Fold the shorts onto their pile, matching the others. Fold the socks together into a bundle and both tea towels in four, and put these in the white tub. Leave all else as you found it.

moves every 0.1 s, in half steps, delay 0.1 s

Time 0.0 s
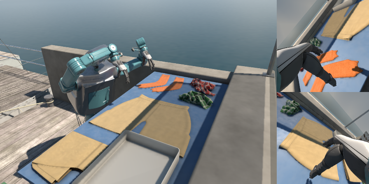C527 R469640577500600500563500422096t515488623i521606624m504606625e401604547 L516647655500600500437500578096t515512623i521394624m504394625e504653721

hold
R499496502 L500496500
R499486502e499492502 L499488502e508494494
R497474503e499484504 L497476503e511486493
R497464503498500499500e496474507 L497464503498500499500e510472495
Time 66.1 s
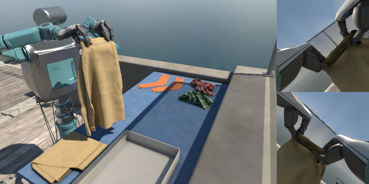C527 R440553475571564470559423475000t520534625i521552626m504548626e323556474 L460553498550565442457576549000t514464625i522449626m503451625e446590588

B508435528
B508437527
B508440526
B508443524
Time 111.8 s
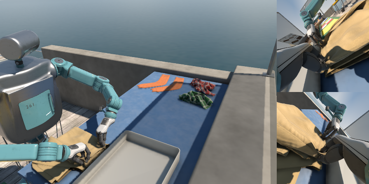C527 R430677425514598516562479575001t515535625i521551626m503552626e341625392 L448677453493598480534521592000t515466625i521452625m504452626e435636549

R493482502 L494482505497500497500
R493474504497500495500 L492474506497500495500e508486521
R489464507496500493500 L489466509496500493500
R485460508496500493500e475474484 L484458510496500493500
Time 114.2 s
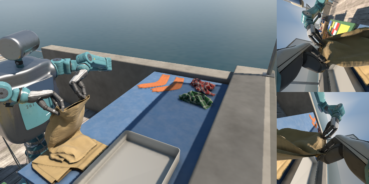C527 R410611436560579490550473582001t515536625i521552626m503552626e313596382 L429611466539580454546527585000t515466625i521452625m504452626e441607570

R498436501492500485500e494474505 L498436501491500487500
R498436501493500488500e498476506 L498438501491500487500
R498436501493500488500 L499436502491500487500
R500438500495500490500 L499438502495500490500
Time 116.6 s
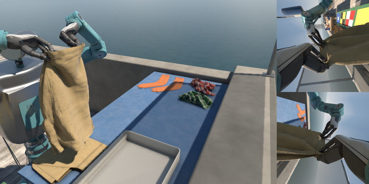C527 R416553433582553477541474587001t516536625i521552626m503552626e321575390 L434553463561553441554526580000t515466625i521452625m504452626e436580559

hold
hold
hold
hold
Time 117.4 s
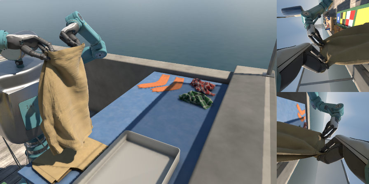C527 R416553432582553477541474587001t516536625i521552626m503552626e321575390 L434553463561553441554526580000t515466625i521452625m504452626e436580559

hold
hold
hold
hold
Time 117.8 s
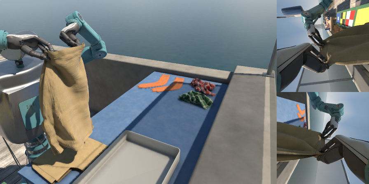C527 R416553432582553477541474587001t516536625i521552626m503552626e321575390 L434553463561553441554526580000t515466625i521452625m504452626e436580559

hold
hold
hold
hold
hold
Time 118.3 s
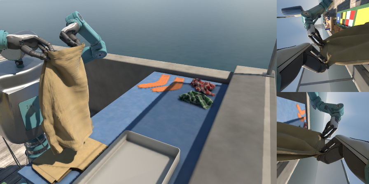C527 R416553432582553477541474587001t516536625i521552626m503552626e321575390 L434553463561553441554526580000t515466625i521452625m504452626e436580559

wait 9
B499502500
B498507500
B498515500
B497524500
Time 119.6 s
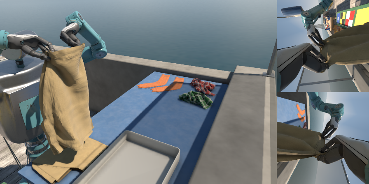C527 R416553435582553478541473587001t516536625i521552626m503552626e322575393 L434553465561553441554526580000t515466625i521452625m504452626e437580562

B495532500
B493539499
B493545499
B492550499
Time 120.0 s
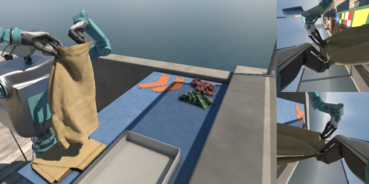C527 R422553451582553477541474587001t516536625i521552626m503552626e328575409 L440553481561553441555526580000t515466625i521452625m504452626e443580577

B491555500
B490560500
B490564499
B490567499
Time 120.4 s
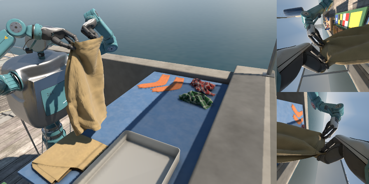C527 R432553476582553477541474587001t516536625i521552626m503552626e337575434 L450553506561553441555526579000t515466625i521452625m504452626e452580602

L502500501 B489568499
B489568499
B489568499
B489567499
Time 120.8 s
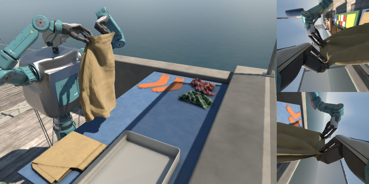C527 R441553500582553477542474587001t516536625i521552626m503552626e345575455 L459553531560553441555526579000t515466625i521452625m504452626e461580623

B489565499
B490562500
B491558500
B492554499
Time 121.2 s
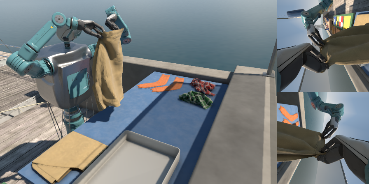C527 R451553527581553477542474587001t516536625i521552626m503552626e355575482 L470553557560553440555526579000t515466625i521452625m504452626e471580650

B492548499
B493541500
B494534500
B496528499
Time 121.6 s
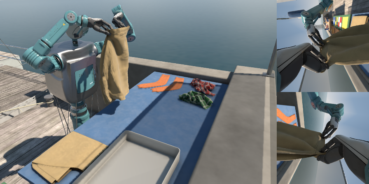C527 R459553548581553477542474587001t516536625i521552626m503552626e364575506 L478553578560553440555526579000t515466625i521452625m504452626e481580674

B497520499
B498512500
hold
hold
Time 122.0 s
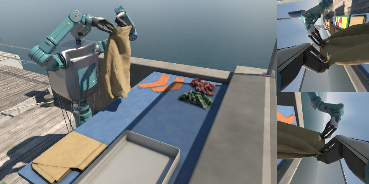C527 R462553554581553477542474587001t516536625i521552626m503552626e367575512 L480553584560553440555527579000t515466625i521452625m504452626e483580679

hold
hold
hold
hold
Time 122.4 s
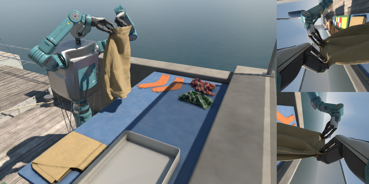C527 R461553553581553477542474587001t516536625i521552626m503552626e366575512 L480553583560553440555526579000t515466625i521452625m504452626e483580679

hold
R500500500 L500500500
hold
hold
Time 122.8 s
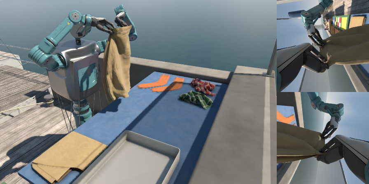C527 R461553553581553477542474587001t516536625i521552626m503552626e367575512 L480553583560553440555526579000t515466625i521452625m504452626e483580679

hold
hold
hold
R497502510 L497502510
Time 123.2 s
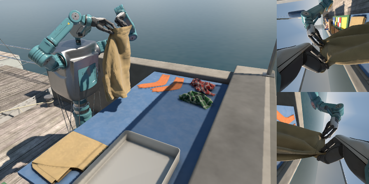C527 R461553553581553477542474587001t516536625i521552626m503552626e367575512 L480553583560553440555526579000t515466625i521452625m504452626e483580679

R494504521 L494506521
R492508533501500502500 L492508533501500502500
R492512539 L492512541
R494518546501500502500 L492518548501500502500
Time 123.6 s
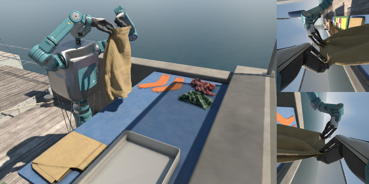C527 R460555559581554477542474587001t516536625i521552626m503552626e367574512 L478555589560554441555527579000t515466625i521452625m504452626e484582684

R496522549501500502500 L493524550503498503500
R498530548501500504500 L496528547
R501536540501498504500 L499534539503500503500
R503540524503498505500 L501540523505500506500
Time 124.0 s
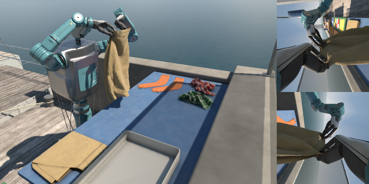C527 R460560568580556477543474586001t516536625i521552626m503552626e368573513 L477560598559556442554526580000t515466625i521452625m504452626e484585691

R508544507504500507500e499508496 L506544508506500508500
R517548491506500508500 L519550493506500508500
R528552483505500510500 L530554484505500510500
R536556477505500510500 L536554477505500510500
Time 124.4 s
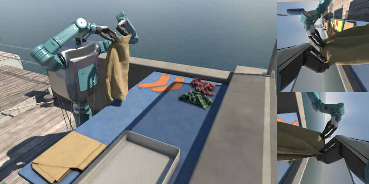C527 R462570569577561479544473586001t516536625i521552626m503552626e369575513 L480570599556561444552526581000t515466625i521452625m504452626e485591696

R538554476505500510500 L540552477505500510500
R538550476506500508500 L538550478506500508500e504520495
R538546478505500506500 L538548478505500506500
R540544477503500505500 L540546479503500505500
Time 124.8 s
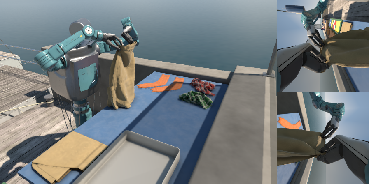C527 R471583564572567482546473585001t515536625i521552626m503552626e374582511 L489583594552567447551527582000t515466625i521452625m504452626e487598694

R541544475503500505500 L540544477503500505500
R541544475503500505500 L543544475503500505500
R541544475503500505500e521518500 L541544475505500506500
R540544477504500507500e525516506 L540544477504500507500
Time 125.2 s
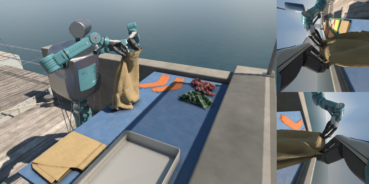C527 R480593558569570484547473584001t515536625i521552626m503552626e379587511 L498593589549570448550527583000t515466625i521452625m504452626e487604691

R540542477504500507500e525518506 L540542477504498507500
R541544475504500507500 L543544475504498507500
R541542475504500507500 L543542475505500506500
R538538478504500507500 L538538478505500506500
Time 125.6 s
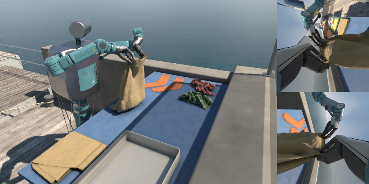C527 R488601554566574486548473584001t515536625i521552626m503552626e383591512 L505601584545574450548527584000t515466625i521452625m504452626e488607688

R532532483505500506500 L532532483503500505500
R525526485503502503500 L525528485503500505500
R521522485501502502500 L522522488503500505500
R516518488501500502500 L516516490
